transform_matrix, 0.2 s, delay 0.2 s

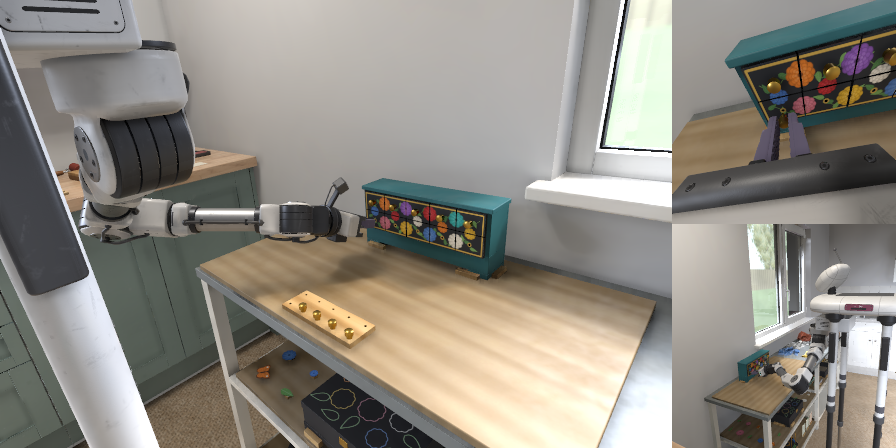R 730 90 91, 94 1 -34, 0 -100 -1, 13. Base. Camera 99 -490 427, 63 69 -36, 71 -70 -8
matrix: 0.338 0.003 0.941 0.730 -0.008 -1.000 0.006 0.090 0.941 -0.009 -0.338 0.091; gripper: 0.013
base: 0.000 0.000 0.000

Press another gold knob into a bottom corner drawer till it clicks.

matrix: 0.339 0.003 0.941 0.734 0.004 -1.000 0.001 0.089 0.941 0.003 -0.339 0.092; gripper: 0.000
